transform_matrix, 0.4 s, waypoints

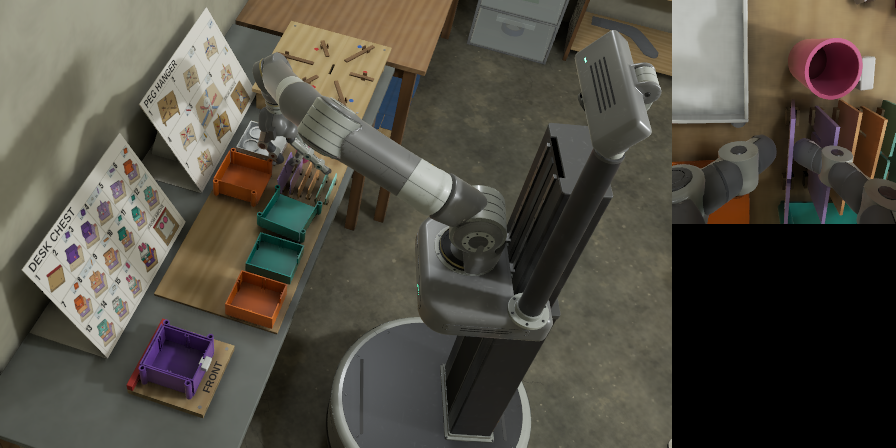R 487 -377 65, -15 4 -99, -95 27 16, 12, tips 0 -18 176, 30 124 157, 0 17 178, -30 125 157. Base. Camera 458 1107 1608, -6 -63 -77, -100 -3 9
matrix: -0.269 -0.951 -0.152 0.487 -0.963 0.266 0.042 -0.377 0.001 0.158 -0.988 0.065; gripper: 0.012; thumb: 0.000 -0.018 0.176; index: 0.030 0.124 0.157; middle: 0.000 0.017 0.178; ring: -0.030 0.125 0.157
base: 0.000 0.000 0.000

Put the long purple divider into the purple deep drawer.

matrix: -0.269 -0.951 -0.152 0.487 -0.963 0.266 0.041 -0.377 0.001 0.157 -0.988 0.065; gripper: 0.007; thumb: 0.000 -0.013 0.176; middle: 0.000 0.017 0.179; ring: -0.030 0.125 0.156
